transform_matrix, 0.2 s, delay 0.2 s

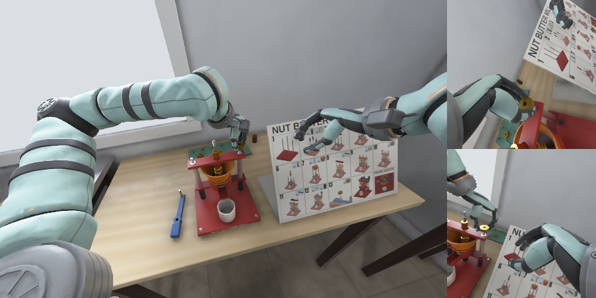R 490 23 1109, -11 49 -86, 85 49 18, 26, tips 13 20 105, 20 59 105, 6 59 105. L 485 181 1063, 1 -5 -100, -100 2 -2, 21, tips 13 -21 105, 18 -55 106, 4 -54 105. Base. Head 28 29. Camera 174 43 1324, 66 41 -63, 46 -88 -9
right matrix: -0.512 0.852 -0.106 0.490 0.717 0.492 0.494 0.023 0.473 0.177 -0.863 1.109; gripper: 0.026; thumb: 0.013 0.020 0.105; index: 0.020 0.059 0.105; middle: 0.006 0.059 0.105
left matrix: -0.017 -1.000 0.015 0.485 -0.998 0.016 -0.055 0.181 0.055 -0.016 -0.998 1.063; gripper: 0.021; thumb: 0.013 -0.021 0.105; index: 0.018 -0.055 0.106; middle: 0.004 -0.054 0.105
base: 0.000 0.000 0.000
head: 0.489 0.511

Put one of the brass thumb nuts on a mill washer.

right matrix: -0.512 0.853 -0.106 0.490 0.717 0.492 0.494 0.023 0.473 0.176 -0.863 1.109; middle: 0.006 0.058 0.105
left matrix: -0.017 -1.000 0.015 0.485 -0.998 0.016 -0.055 0.181 0.054 -0.016 -0.998 1.058; gripper: 0.006; thumb: 0.015 -0.042 0.098; index: 0.017 -0.040 0.101; middle: 0.004 -0.048 0.103
head: 0.488 0.512
